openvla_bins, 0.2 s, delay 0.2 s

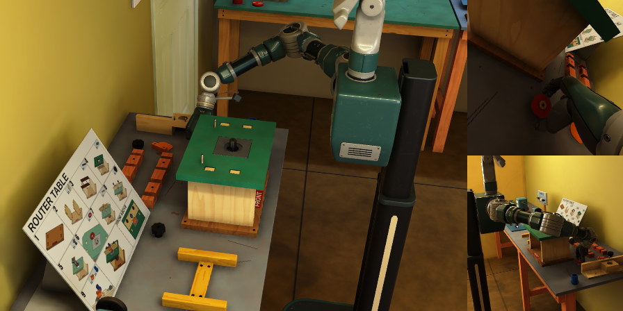R -102 -22 2128, -3 84 54, -31 51 -80, 62, tips 15 9 124, 23 85 125, 6 85 125, -10 40 66, -22 39 59. Base. Camera 1172, 3 -84 -55

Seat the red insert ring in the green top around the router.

128 128 128 128 128 128 116 128 137 128 129 119 128 128 119 128 128 128 128 128 128 128 128 128 128
